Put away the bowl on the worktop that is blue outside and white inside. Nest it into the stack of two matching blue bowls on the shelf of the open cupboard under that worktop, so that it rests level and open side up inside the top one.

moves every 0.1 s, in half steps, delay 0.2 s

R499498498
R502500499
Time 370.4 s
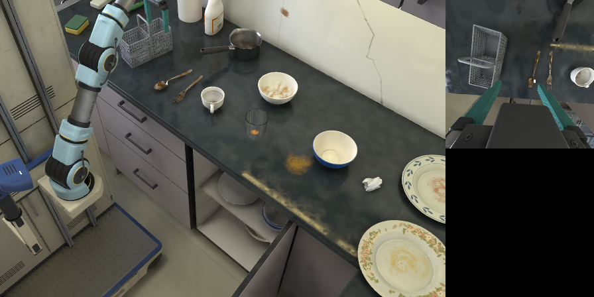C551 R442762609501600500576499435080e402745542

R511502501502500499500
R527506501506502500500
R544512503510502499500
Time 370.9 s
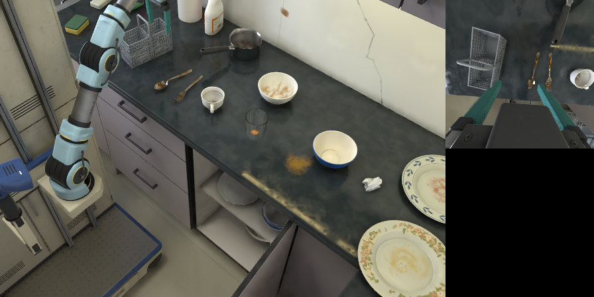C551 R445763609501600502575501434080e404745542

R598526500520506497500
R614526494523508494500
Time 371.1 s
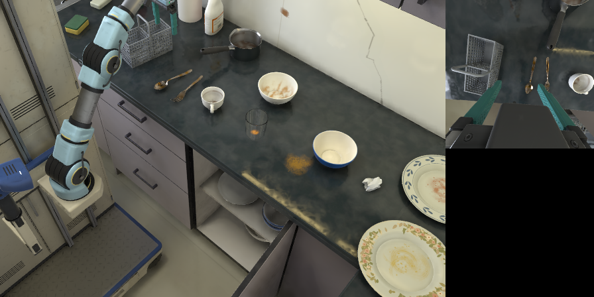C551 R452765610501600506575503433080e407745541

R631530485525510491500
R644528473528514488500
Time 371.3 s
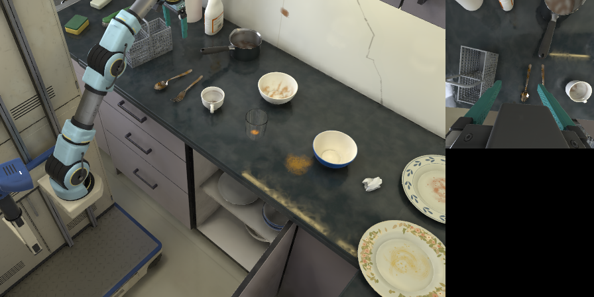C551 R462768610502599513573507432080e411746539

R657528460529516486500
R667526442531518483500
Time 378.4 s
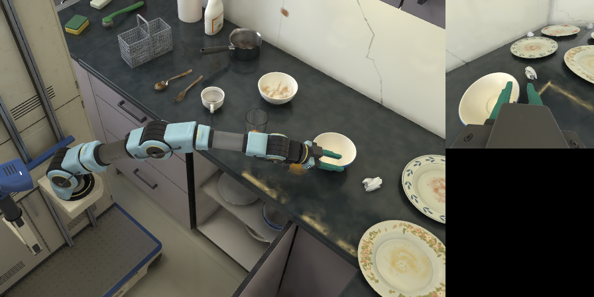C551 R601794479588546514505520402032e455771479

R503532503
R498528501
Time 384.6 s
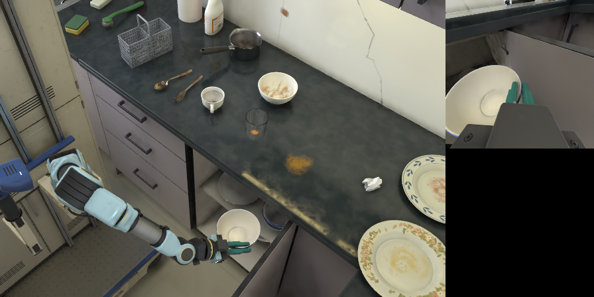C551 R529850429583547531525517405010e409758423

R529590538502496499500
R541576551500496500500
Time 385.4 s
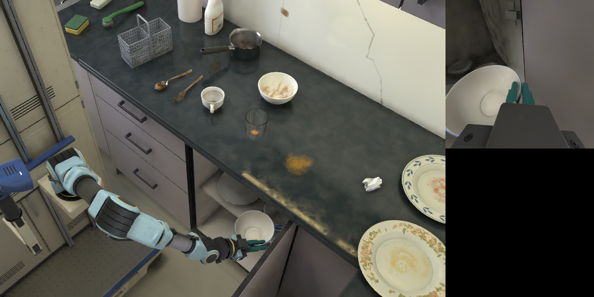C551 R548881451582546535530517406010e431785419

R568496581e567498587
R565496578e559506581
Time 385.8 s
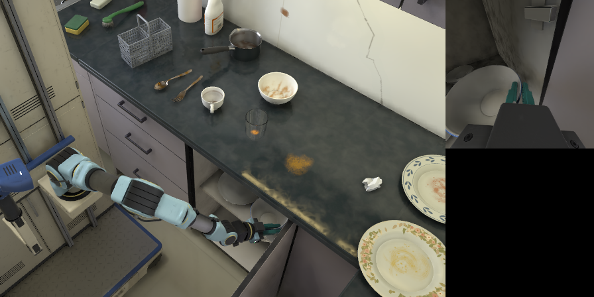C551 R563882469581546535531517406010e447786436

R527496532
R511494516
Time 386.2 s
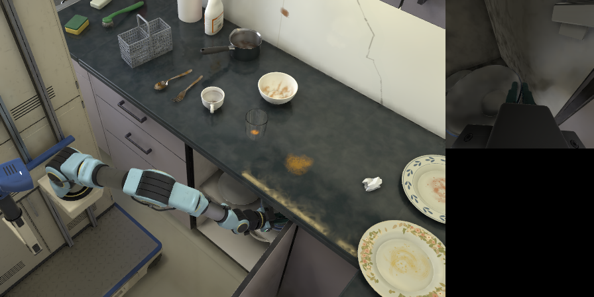C551 R572882479581547535530516406010e455789447

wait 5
R506512509
R515528519
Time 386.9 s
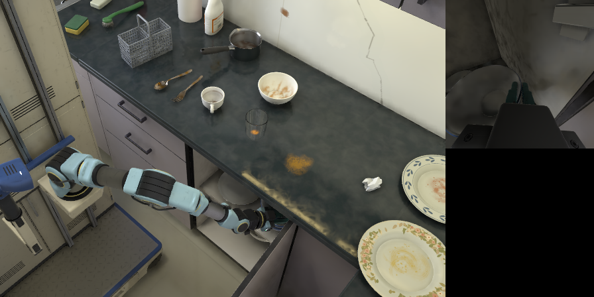C551 R572882479581546535531516406010e455789447

R517546524e527540530
R513552519e527542532
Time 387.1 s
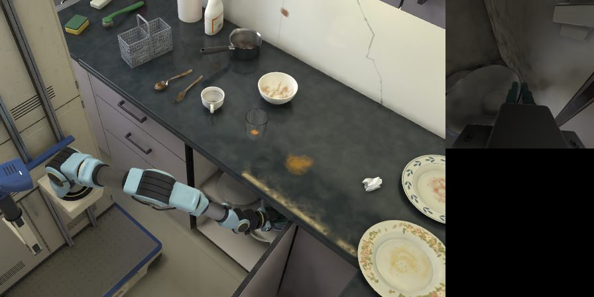C551 R572883479581546535530516406010e456790447

R508546512
R503530503
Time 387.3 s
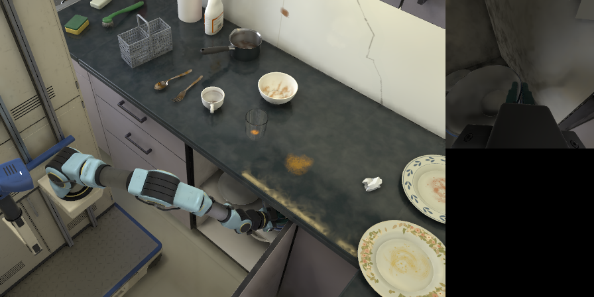C551 R574888482581546535531517406010e459795451

R498522501
R498518501
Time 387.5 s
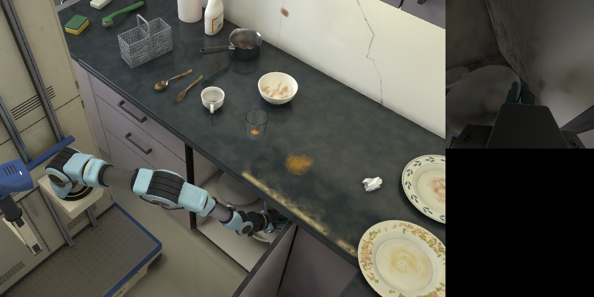C551 R576894483582546535530517406010e461799453

hold
hold
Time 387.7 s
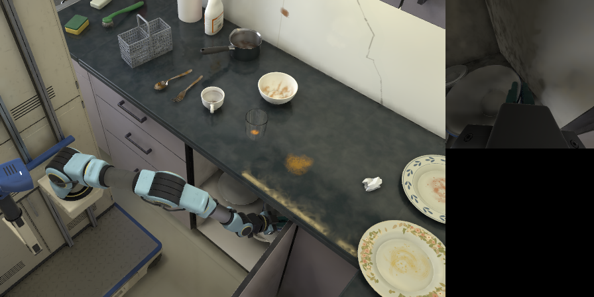C551 R576897484581546535531517406010e462801454

R498498501
hold
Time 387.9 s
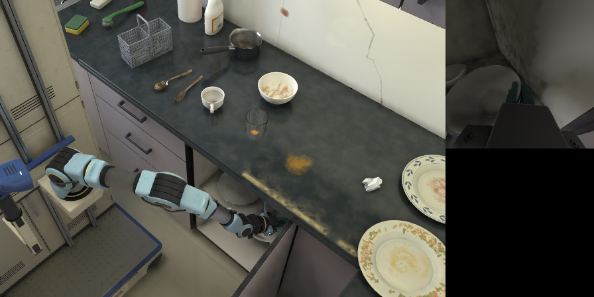C551 R576899484581547535531517406010e462802454

R498498501500498500519
hold
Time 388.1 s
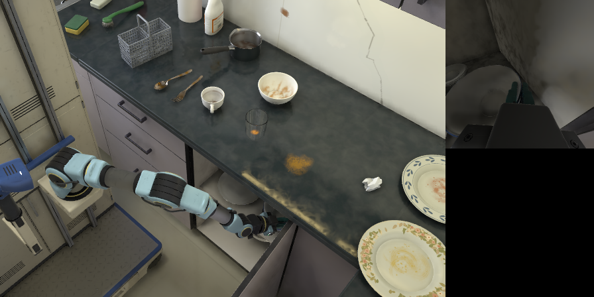C551 R576899484581547535531517406010e462802454

R500498500500500500500
hold
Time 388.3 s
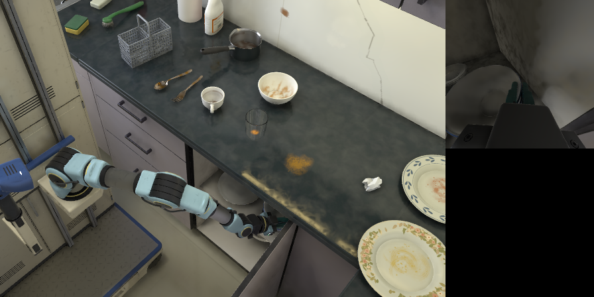C551 R576899484581547535531516406010e462802454

hold
hold
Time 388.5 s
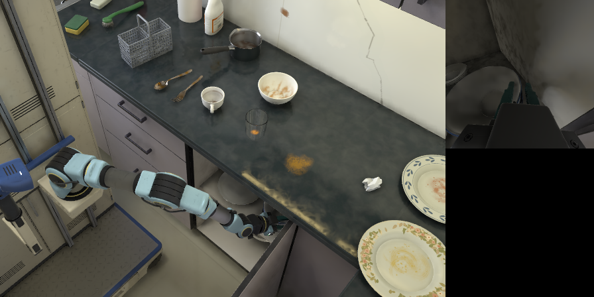C551 R576899484581547535531516406028e462803454

R496496499
R483486492
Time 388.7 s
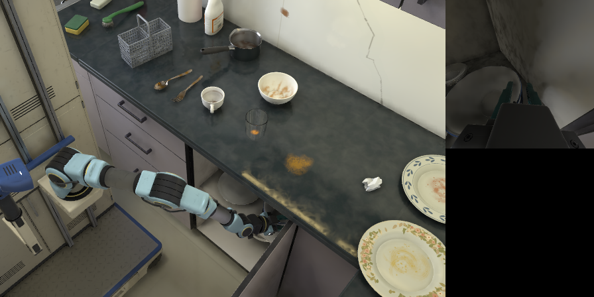C551 R576899484581547535531516406029e462803454

R469472486
R453458480e482436501
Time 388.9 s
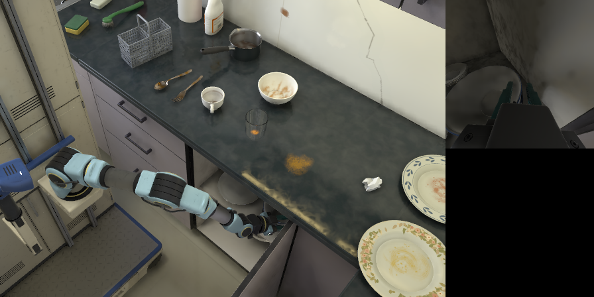C551 R575898484581547535531516406029e462802454

R439454475500500500535e476426502
R427460468e468432488
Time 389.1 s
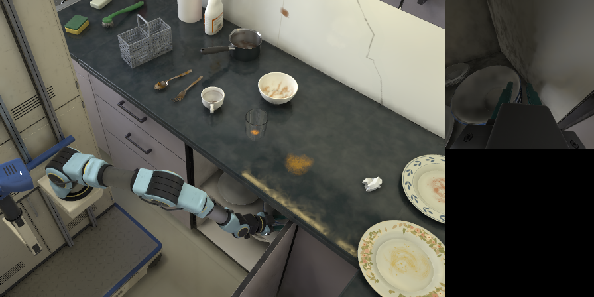C551 R571895482581547535531516406029e461798453

R418474464e465444476
R416482465e464452473
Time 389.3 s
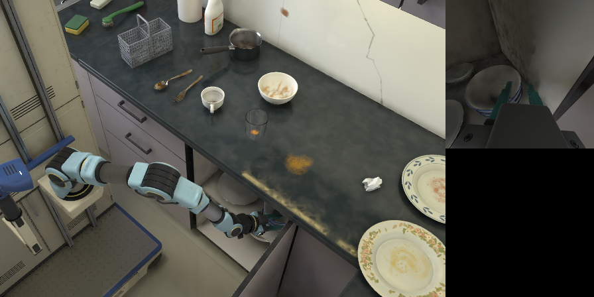C551 R564890479581547535531516406037e458790453

R420488466
R433492473e479468491
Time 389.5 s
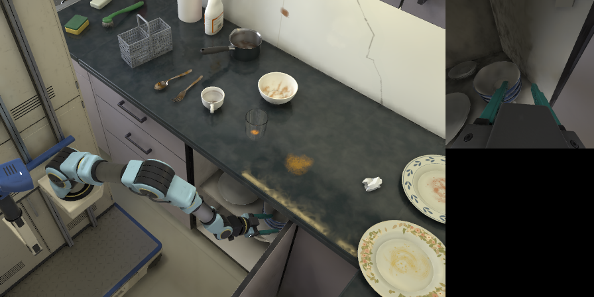C551 R555888475581547535531516406055e454783451

R449492479e489474507
R473496491e496486509
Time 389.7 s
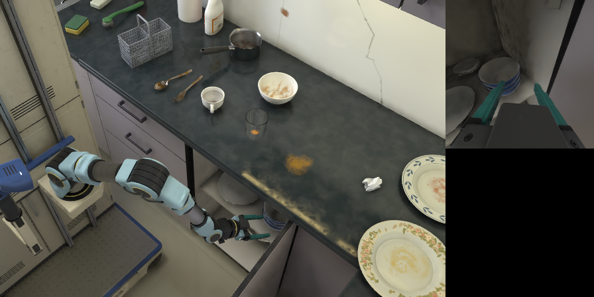C551 R546887471581547535531516406064e451779448

R491498498
hold
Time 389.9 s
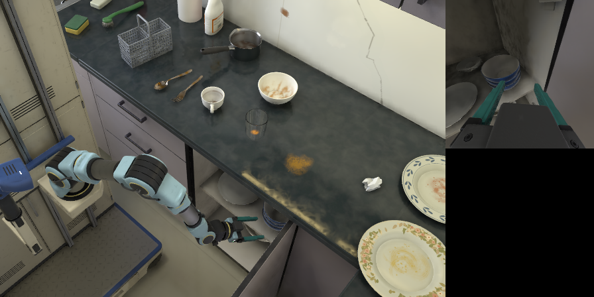C551 R541886469581547535531517406064e449775449

hold
hold
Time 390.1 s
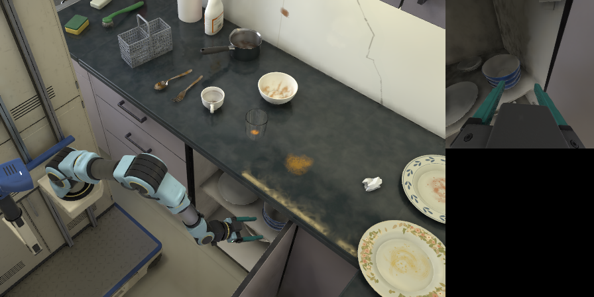C551 R541886469581547535531517406064e449775449

hold
R500500500
R501500502
hold
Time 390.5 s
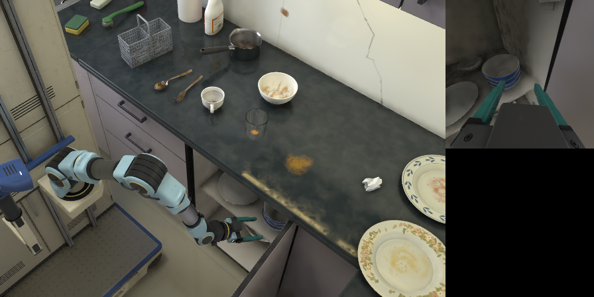C551 R541886469581547535531517406064e449775449

hold
hold
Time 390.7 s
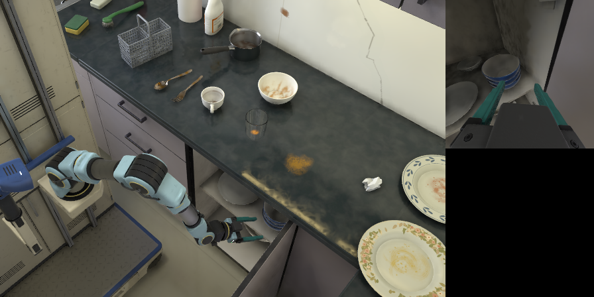C551 R541886469581547535531517406064e449775449

hold
hold
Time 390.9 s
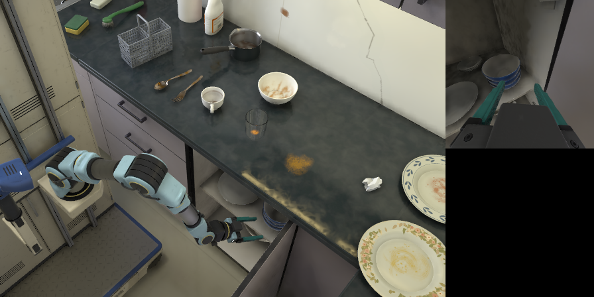C551 R541886469581547535531517406064e449775449

hold
hold
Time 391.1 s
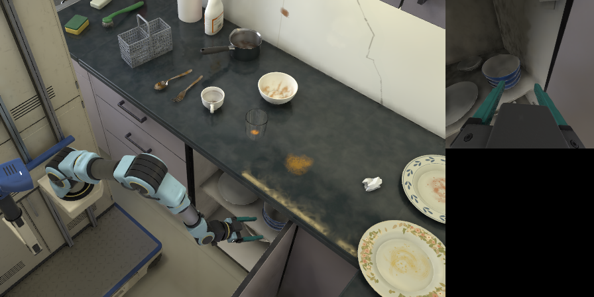C551 R541886469581547535531517406064e449775449

hold
hold
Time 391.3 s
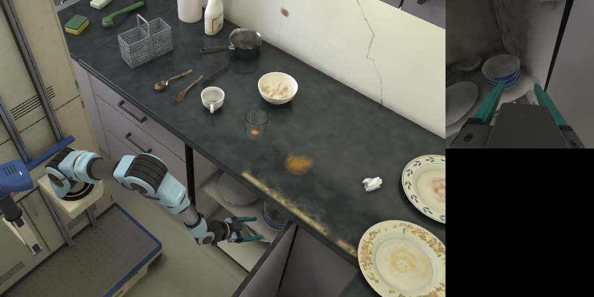C551 R541886469581547535531517406064e449775449

hold
hold
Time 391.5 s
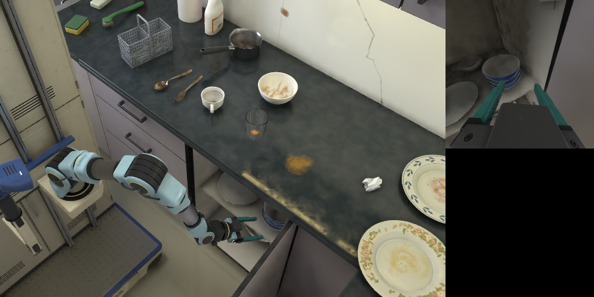C551 R541886469581547535531517406064e449775449

done
